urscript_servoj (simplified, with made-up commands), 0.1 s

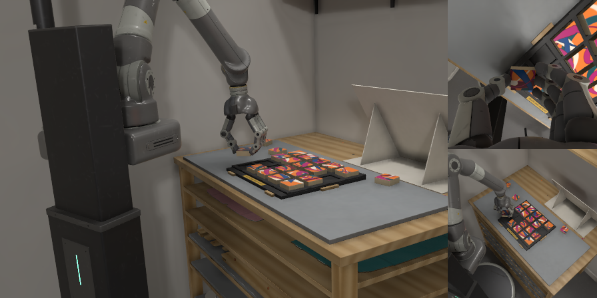R joints -28 30 -36 126 18 36 35, 491 -45 90, 2 -6 -100, 31 -95 6, 46, tips 0 -35 176, 30 33 178, 0 34 178, -30 34 178. Torso joints 828. Base. Camera -777 -997 482, 75 62 -24, 62 -78 -6
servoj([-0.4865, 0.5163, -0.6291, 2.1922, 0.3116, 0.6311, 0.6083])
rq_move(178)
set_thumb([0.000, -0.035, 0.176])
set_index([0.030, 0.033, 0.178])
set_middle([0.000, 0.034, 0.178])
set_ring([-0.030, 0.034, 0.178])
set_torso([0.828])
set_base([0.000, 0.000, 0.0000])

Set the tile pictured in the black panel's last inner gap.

servoj([-0.4791, 0.5804, -0.7168, 2.1384, 0.3489, 0.6962, 0.7750])
rq_move(202)
set_thumb([0.000, -0.031, 0.175])
set_index([0.030, 0.031, 0.177])
set_middle([0.000, 0.030, 0.177])
set_ring([-0.030, 0.031, 0.177])
